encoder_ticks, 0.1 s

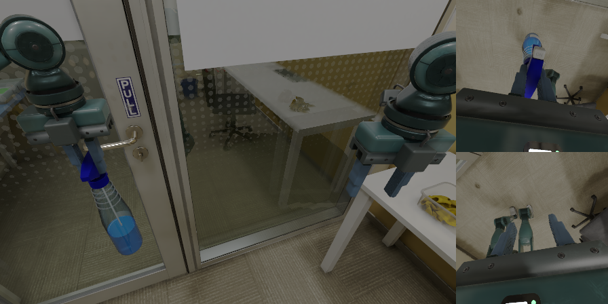R joints 104 62 -87 119 104 -100 59, 380 -252 1127, 0 0 -100, -1 -100 0, 58. L joints 123 54 -110 108 111 -92 66, 422 251 1141, -1 -1 -100, 26 -96 0, 19. Torso joints 460. Base. Head 0 37. Camera 116 0 1403, 80 0 -60, 0 -100 0
3235,2749,1057,3397,3226,908,2718,58,3442,2666,797,3272,3305,1006,2794,19,460,0,0,2048,2047,2465

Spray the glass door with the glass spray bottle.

3234,2751,1056,3395,3225,909,2714,58,3442,2662,798,3269,3306,1005,2795,0,460,26,-14,2000,2048,2465
